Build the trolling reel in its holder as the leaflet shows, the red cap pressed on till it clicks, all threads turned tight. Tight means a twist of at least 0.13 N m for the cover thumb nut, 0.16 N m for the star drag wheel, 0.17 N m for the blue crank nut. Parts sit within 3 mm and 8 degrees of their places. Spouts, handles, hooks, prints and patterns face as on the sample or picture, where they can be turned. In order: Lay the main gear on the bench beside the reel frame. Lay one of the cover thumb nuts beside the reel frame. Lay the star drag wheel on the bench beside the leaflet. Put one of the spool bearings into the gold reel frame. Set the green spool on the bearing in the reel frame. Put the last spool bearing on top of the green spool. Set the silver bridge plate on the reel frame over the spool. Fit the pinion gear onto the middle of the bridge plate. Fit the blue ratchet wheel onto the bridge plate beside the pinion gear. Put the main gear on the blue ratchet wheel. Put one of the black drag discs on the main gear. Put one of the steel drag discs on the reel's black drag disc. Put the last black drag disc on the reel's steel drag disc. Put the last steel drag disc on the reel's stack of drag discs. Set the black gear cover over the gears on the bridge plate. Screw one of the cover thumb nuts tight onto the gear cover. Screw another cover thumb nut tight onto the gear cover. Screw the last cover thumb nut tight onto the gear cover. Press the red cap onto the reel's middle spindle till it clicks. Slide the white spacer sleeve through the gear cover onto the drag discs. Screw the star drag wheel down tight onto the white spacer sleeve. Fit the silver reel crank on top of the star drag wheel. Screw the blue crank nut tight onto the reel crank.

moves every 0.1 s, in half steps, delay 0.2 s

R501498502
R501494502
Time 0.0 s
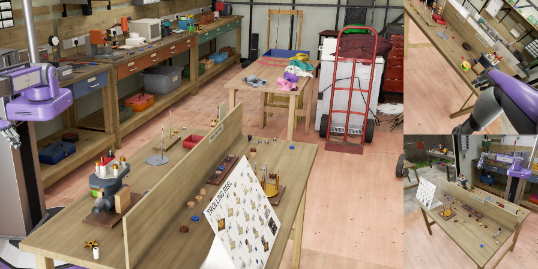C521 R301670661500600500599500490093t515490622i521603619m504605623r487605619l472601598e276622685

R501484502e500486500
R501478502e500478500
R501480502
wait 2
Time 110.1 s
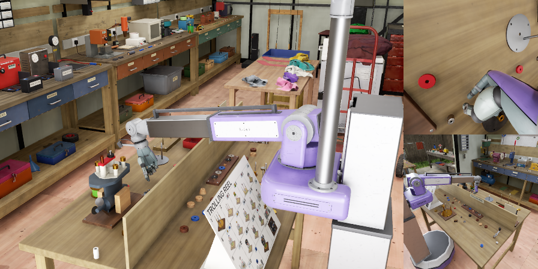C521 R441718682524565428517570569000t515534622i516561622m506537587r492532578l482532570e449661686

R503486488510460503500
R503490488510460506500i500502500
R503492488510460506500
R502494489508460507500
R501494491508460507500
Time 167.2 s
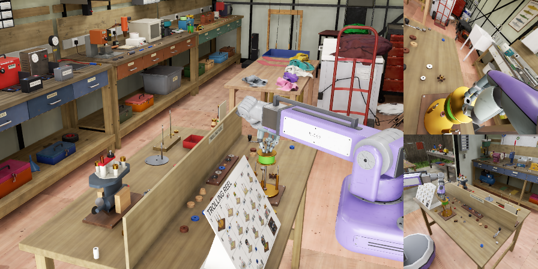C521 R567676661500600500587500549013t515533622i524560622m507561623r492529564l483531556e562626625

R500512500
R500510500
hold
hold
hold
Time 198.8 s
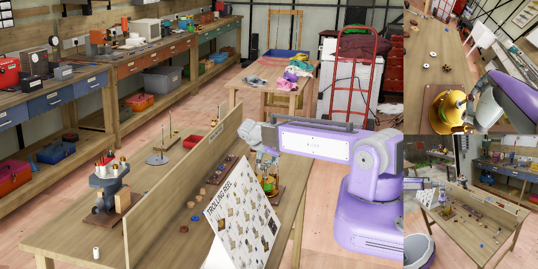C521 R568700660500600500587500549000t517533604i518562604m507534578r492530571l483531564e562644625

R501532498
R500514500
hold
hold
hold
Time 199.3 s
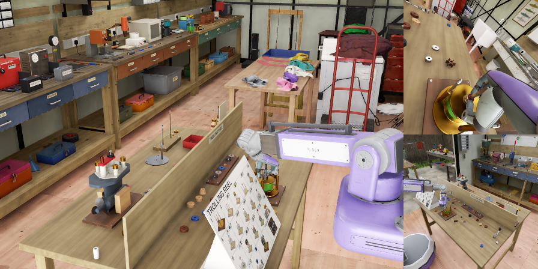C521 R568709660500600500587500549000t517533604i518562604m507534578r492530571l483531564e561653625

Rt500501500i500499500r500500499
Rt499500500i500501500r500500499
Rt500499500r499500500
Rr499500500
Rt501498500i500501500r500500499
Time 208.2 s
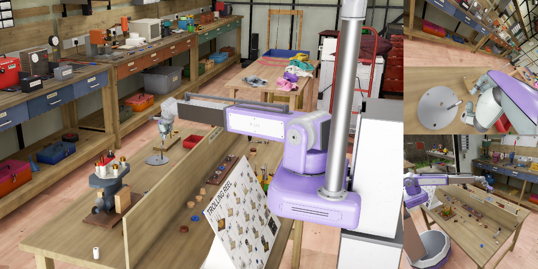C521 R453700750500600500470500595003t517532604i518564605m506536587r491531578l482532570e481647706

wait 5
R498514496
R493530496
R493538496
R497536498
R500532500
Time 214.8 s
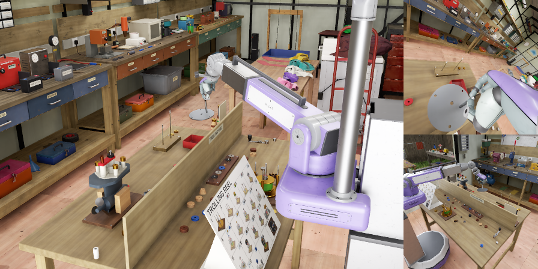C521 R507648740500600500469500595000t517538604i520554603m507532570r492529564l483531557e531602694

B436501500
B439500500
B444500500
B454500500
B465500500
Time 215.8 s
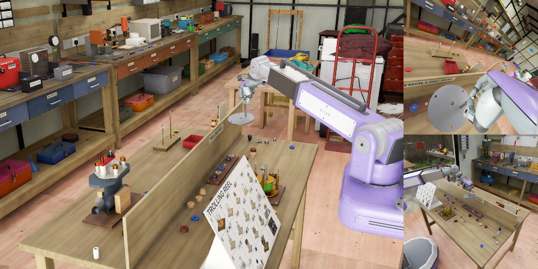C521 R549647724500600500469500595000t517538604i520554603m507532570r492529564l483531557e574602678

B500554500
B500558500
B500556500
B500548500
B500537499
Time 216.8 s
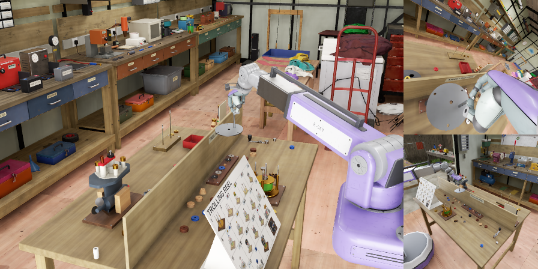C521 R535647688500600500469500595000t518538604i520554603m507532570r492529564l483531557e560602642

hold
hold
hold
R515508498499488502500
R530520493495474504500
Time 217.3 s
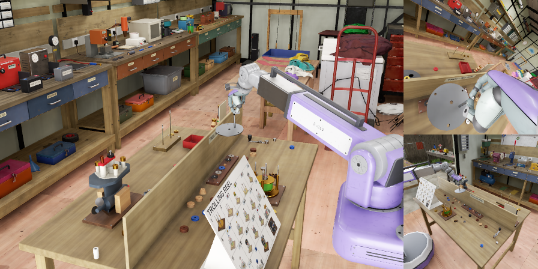C521 R535648689500600500469500595000t518538604i520554603m507532570r492529564l483531557e560602642

R549534473494466506500
R560542455492464505500
R569548439492464505500
R575550438491462504500
R579552443491462504500
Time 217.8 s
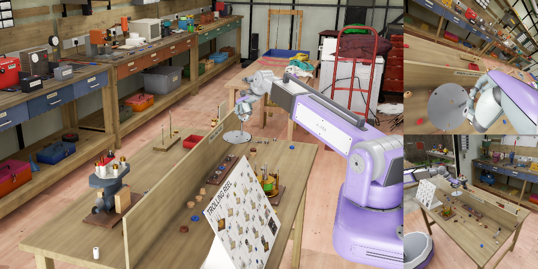C521 R545655683498600496448503585000t518538604i520554603m507532570r492529564l483531557e572607641

R582550454491462504500
R575542466491462504500
R563534473490462501500
R548526478491466499500
R536518482493470500500
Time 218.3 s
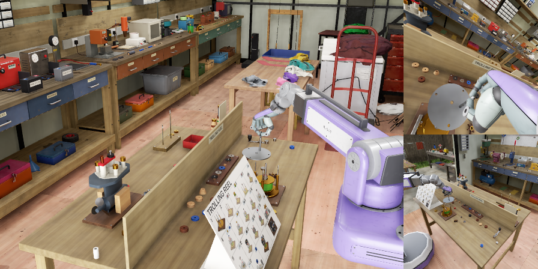C521 R563667670497599488423505564000t518538604i520554603m507532570r492529564l483531557e594618637

R522510490495482501500
R509502496
hold
hold
hold
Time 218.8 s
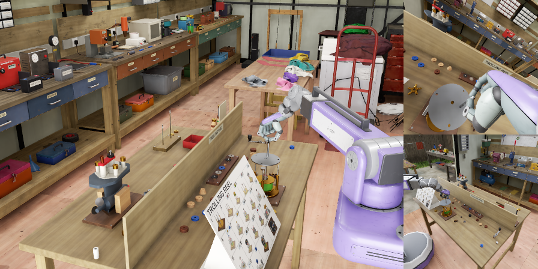C521 R570671667499599483414507550000t518538604i520554603m507532570r492529564l483531557e602621641

hold
R498500499
hold
Rt502516488i503487491
hold
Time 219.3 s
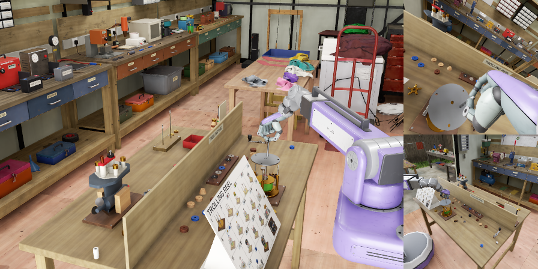C521 R570671667499599483414508550000t518538604i520554603m507532570r492529564l483531557e602621641

hold
R500506500499490497500
R500512500499482495500
R500512500499484495500
hold
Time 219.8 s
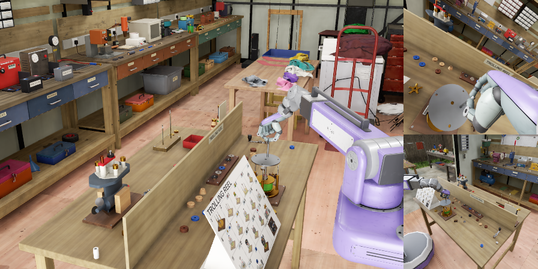C521 R569672667501599483412509546000t518538604i519555603m507532570r492529564l483531557e602622641

R501498498
hold
hold
R501502498499502502500
R501508498498504503500
R501510498
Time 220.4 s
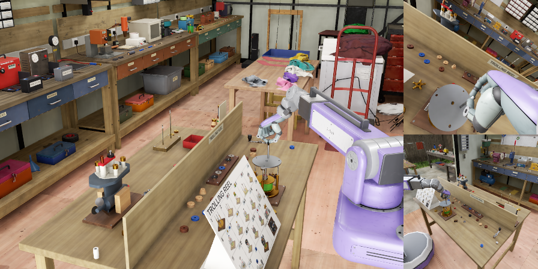C521 R570673668503598483410511542000t518538604i519555603m507532570r492529564l483531557e601622643

R501510498
R501506498499500502500
hold
hold
hold
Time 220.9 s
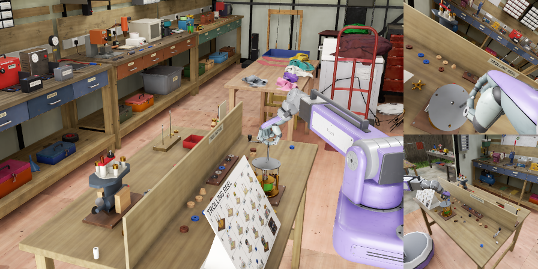C521 R570676667501598481410509544000t518538604i519555603m507532570r492529564l483531557e601625643

R498506499
R498514499
R500512500
R501504498
hold
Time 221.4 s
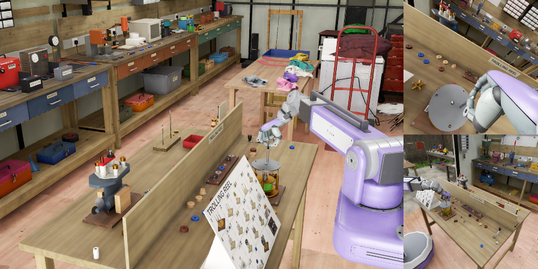C521 R570678667501598481410509543000t518538604i519555603m507532570r492529564l483531557e602626643

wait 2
R500514500
R500532500
R500542500
R500540500
R501530498
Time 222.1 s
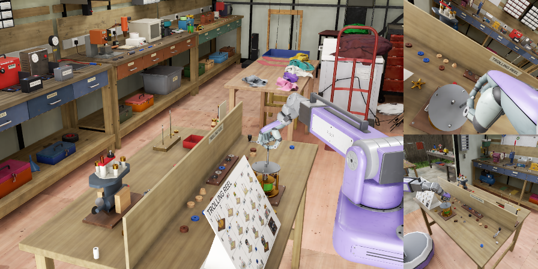C521 R570681667501598481410509543000t518538604i519555603m507532570r492529564l483531557e602629643

R501520498
R501510498
hold
hold
R498500499t501508495i501493496
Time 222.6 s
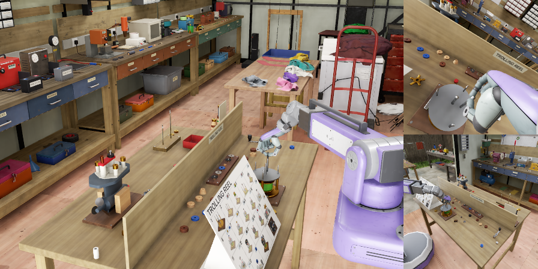C521 R570688667501598481410509543000t518538604i519555603m507532570r492529564l483531557e602635644

Rt500499500i500501500r500500501
Rr500500501
Rt500499500r500500499
Rt500499499i500501500r500500499
Rt500498500
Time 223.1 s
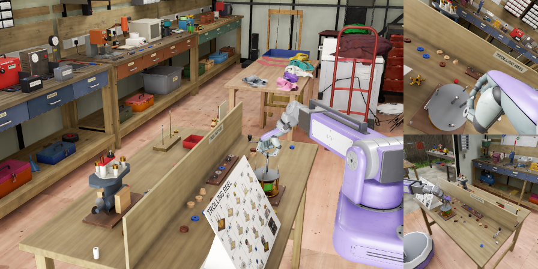C521 R570688667501598481410509543000t517538604i519556603m507532570r492529564l483531557e602635643

Rt500495500i499505501m500500501r500500501
Rt500492502i499508502m500500503r500500505l499501504
Rt500495501i499507501m499502511r499501510l500500508
Rt500499500i499503501m500501507l500501510
Rt500502499m500502507r499502508l500501507
Ri500499500m500501503r500501503l500501505
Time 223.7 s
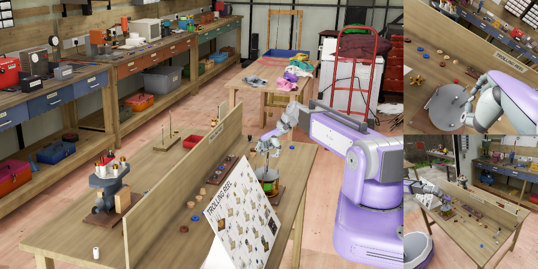C521 R570688667501598481410509543004t517530605i518564605m507533576r492529571l482531562e602635644

Rm500501503r500501503l500500504
Rm500501503l500500503
Rm500501503
R501496498m499501503
R501486498m499501503
R500474500m500501503
R500468500m500501503
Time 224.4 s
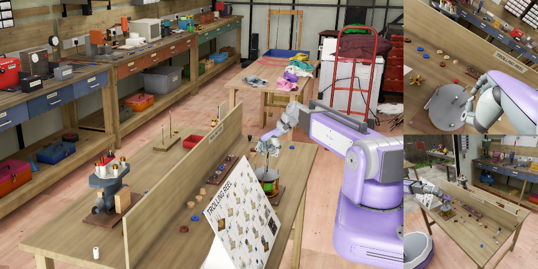C521 R570688667501598481410509543002t517532604i518564605m507535583r492531578l482532570e602635643

R500470500
R501482498
hold
hold
R498498499
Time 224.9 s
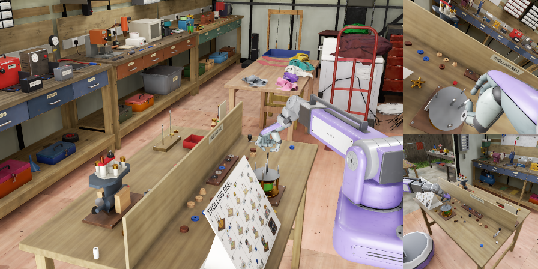C521 R570682667501598481410509544003t517532604i518564605m506536587r492531578l482532570e602630643

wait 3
Rt501497504i499504505m500502504
Rt501488511i498517513m499511518
Rt501472517i502530515m497538534
Rt500468514i503533508m500557531
Rt500473507i505521501m503552520
Rt499482501i503508499m501533504
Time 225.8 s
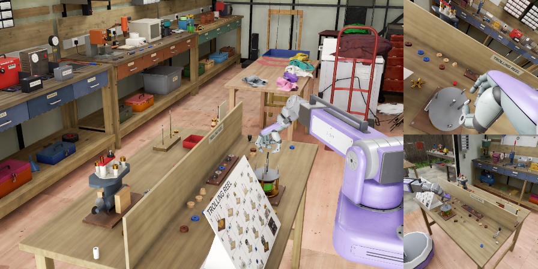C521 R570682667501598481410509543028t518520615i518581618m505546604r492531578l482532570e602630643

Ri503504500m501518500
Rt497495500i502503500m499510499
hold
B500495500
B500483500
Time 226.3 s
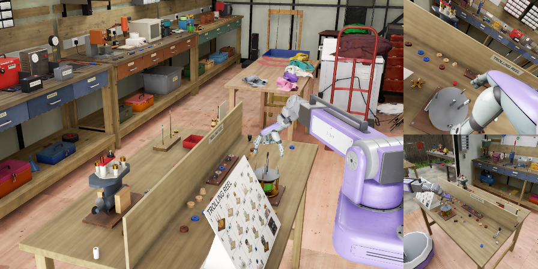C521 R570682667501598481410509543093t517490622i523603619m507603623r492531578l482532570e602630643

B499467500
B499453500
B499445500
B499442500
B499447500
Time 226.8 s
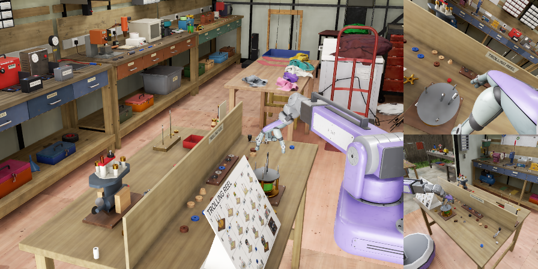C521 R574682678501598481410509544093t515490622i524604619m506605623r492531578l482532570e606630654

B499457501
B499472501
B500487500
B506493499
R499498497 B516488500
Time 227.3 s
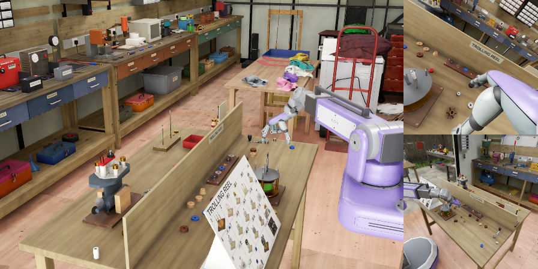C521 R583682701501598481410509543093t515490622i524604619m506605623r492531578l482532570e614630677

B527478500
B536469500
B543463499
B548460500
B550459500
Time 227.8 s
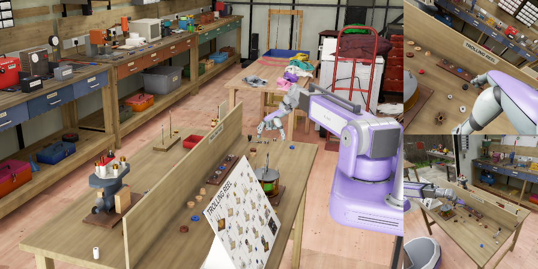C521 R578682709501598482410509544093t515490622i524604619m506605623r492531578l482532570e609630688

B549459500
B545462499
B540467500
B532474500
B522482500
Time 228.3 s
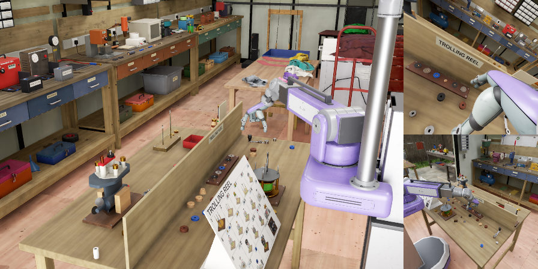C521 R561682740501598481410509544093t515490622i524604619m506605623r492531578l482532570e593630716

B510491500
hold
hold
hold
hold
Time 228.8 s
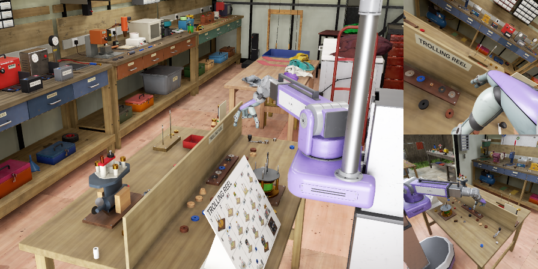C521 R554682751501598481410509543093t515490622i524604619m506605623r492531578l482532570e587630727

hold
hold
R489480484500498500500t500501500i500499501m500499500
R473460467500494500500t500505500i500496502m500495500
R452448443502488501500t500508500i500493502m500492500
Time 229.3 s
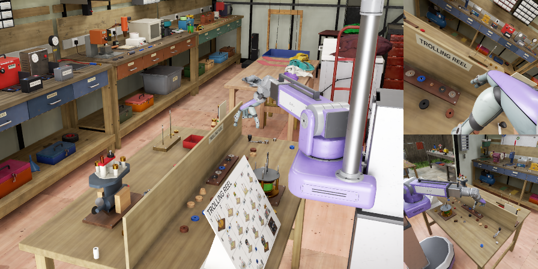C521 R555682751501598481410509544093t515490622i524604619m506605623r492531578l482532570e587630727

R438450428502482501500t500510500i500491503m500490500
R429458417503474499500t500511500i500490503m500489500
R424468412503470499500t500511500i500491502m500489500
R423480411503466502500t500511500i500491501m501489500
R421486410502466504500t500509500i500491501m501489500
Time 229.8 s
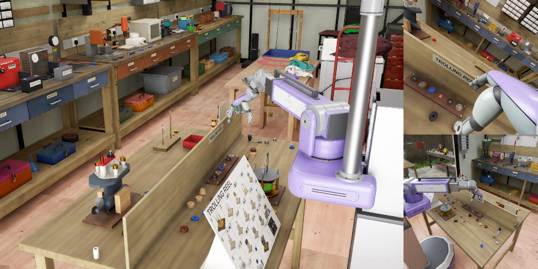C521 R543672738503598483406509533079t515500622i524594622m506594623r492531578l482532570e577622717

R421492410502464504500t500507500i500490500m500488500
R419496409503462502500t499506500i500489500m500488500
R419502409503460502500t499505500m500488500
R421504410502462504500t500506500i500492500m500495500
R422504409500462504500t500507500i500494500m500495500
